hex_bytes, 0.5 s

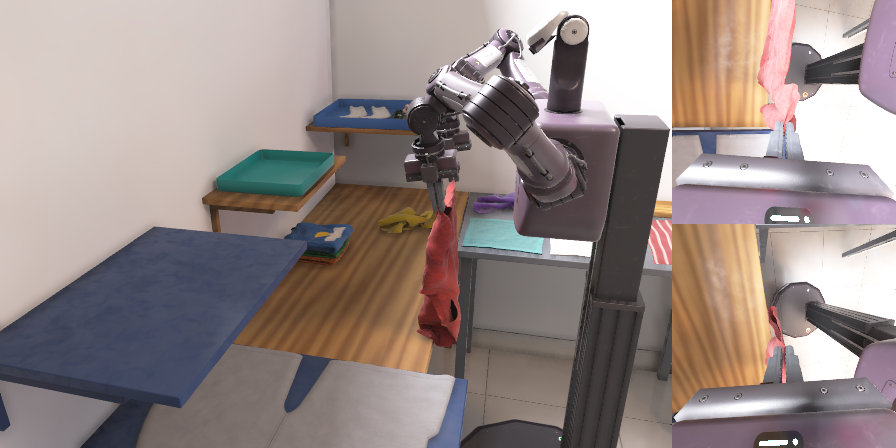R 306 497 1488, 15 98 -11, 94 -18 -28, 5. L 214 462 1189, 20 98 5, 94 -17 -30, 3. Base. Camera 1624, -1 39 92, 100 3 0

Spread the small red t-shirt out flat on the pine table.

82E69591B8997E67EEF017D364D8C28807EB80AF55800800800
